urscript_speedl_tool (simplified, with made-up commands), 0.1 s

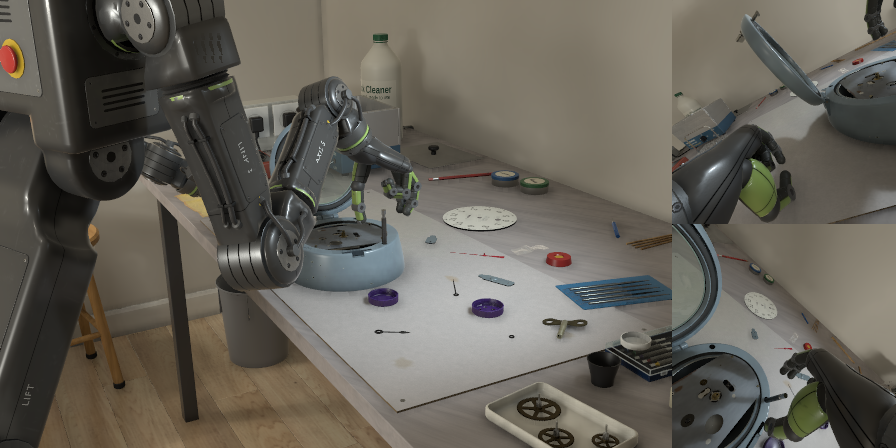R 58 435 1305, 0 100 0, 87 0 49, 65, tips 15 8 125, 23 87 126, 6 89 125, -10 40 66, -21 40 59. L -172 529 1507, 37 93 -1, -79 31 -53, 3, tips 17 -34 107, 18 -60 107, 6 -43 74, -10 -40 66, -21 -39 59. Base. Camera 554, -1 33 94, 100 4 0

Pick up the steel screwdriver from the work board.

right: speedl(in_tool([-0.002, 0.000, 0.043, 0.00, 0.00, 0.00]), a=5)
right: rq_move(137)
right: set_thumb([0.000, 0.027, 0.001])
right: set_index([0.000, -0.034, 0.001])
right: set_middle([0.000, -0.039, 0.000])
right: set_ring([0.000, 0.000, 0.000])
right: set_little([0.000, 0.000, 0.000])
left: speedl(in_tool([0.000, 0.000, 0.000, 0.00, 0.00, 0.00]), a=5)
left: rq_move(247)
left: set_thumb([0.000, 0.000, 0.000])
left: set_index([0.000, 0.000, 0.000])
left: set_middle([0.000, 0.000, 0.000])
left: set_ring([0.000, 0.000, 0.000])
left: set_little([0.000, 0.000, 0.000])
set_base([0.000, 0.000, 0.00])
